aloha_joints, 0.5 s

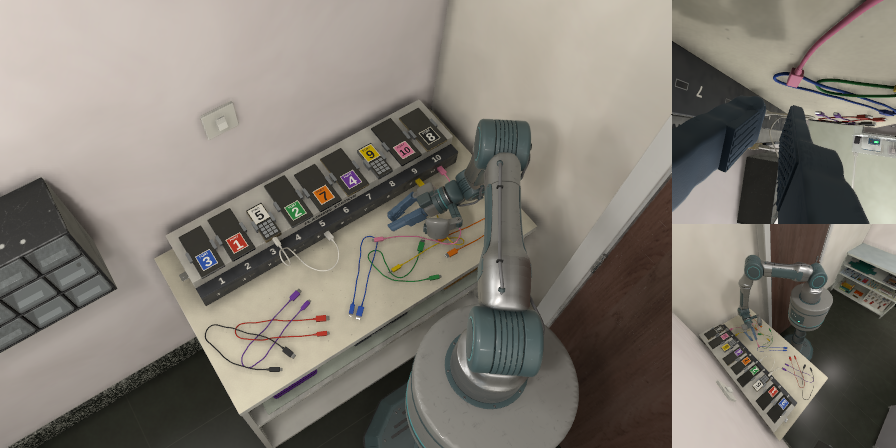R joints 38 76 90 63 68 -157, 518 -127 859, 27 84 -47, -92 36 12, 16. Torso joints 346. Base. Camera -120 429 2403, 42 -24 -88, -55 -84 -3
[0.671, 1.325, 1.564, 1.098, 1.178, -2.748, 0.18, 0.346, 0.000, 0.000, 0.000]

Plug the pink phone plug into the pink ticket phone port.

[0.611, 1.382, 1.575, 1.174, 1.141, -2.810, 0.18, 0.346, 0.000, 0.000, 0.000]
